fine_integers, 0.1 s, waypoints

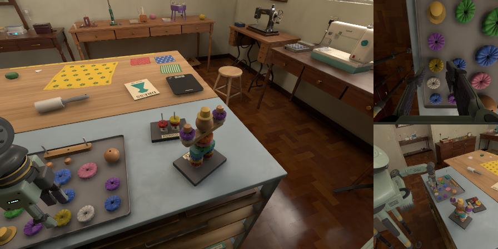R 554 149 910, 0 0 -100, 98 -18 0, 47. Base. Camera 231 -41 1338, 67 -37 -64, -48 -88 0
55401,14912,91044,24122,20118,0,4675,0,0,0

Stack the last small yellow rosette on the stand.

55359,14837,89828,24089,20075,19,4586,8,3,-2
